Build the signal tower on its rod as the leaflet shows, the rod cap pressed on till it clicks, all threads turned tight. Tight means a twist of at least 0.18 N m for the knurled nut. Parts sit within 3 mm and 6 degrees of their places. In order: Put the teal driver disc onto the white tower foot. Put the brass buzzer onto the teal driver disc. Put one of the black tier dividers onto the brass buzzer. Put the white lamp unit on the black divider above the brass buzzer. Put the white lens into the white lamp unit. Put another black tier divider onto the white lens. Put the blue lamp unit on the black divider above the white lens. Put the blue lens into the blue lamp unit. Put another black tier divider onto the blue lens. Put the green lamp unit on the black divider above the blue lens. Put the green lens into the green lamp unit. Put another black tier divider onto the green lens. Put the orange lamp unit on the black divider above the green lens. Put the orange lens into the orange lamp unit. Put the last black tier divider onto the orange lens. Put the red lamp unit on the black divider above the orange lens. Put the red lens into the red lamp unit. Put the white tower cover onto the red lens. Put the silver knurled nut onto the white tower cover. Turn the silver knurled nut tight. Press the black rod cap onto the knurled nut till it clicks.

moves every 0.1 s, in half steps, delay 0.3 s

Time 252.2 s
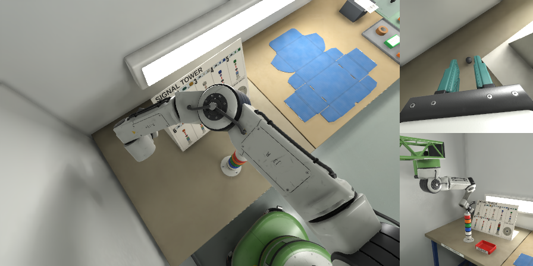C570 R447698334485572568598500522031e515598299

hold
R497514508
R497530516500498500500
R495542521
R494542525
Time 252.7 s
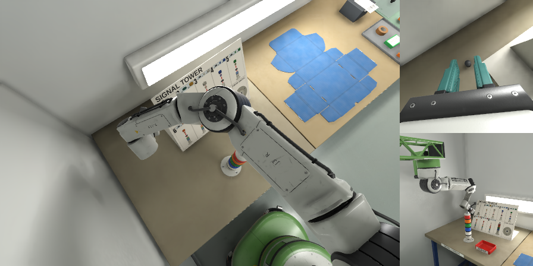C570 R447700336484571569597500523031e516600299

R494534519
R498522512501500503469
R500512506
R499504502500500500500
R500500500
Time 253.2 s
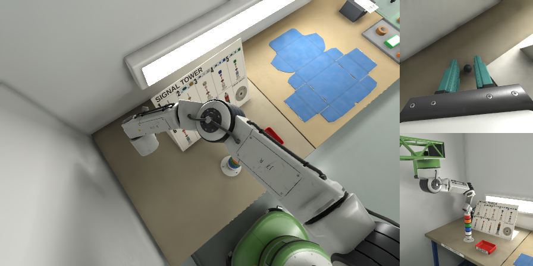C570 R446709341484571569597500524031e514609296

hold
R500500500
hold
hold
hold
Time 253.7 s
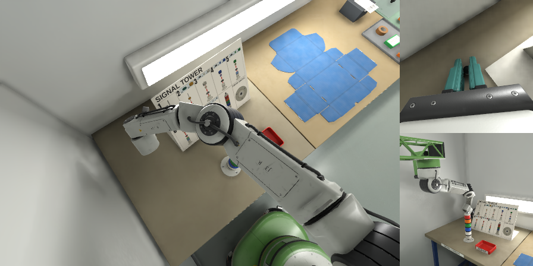C570 R446711342483571569597500524015e514611295

R503486491
R506468477
R508442465
R509422454
R508406452e506412521
R507398454
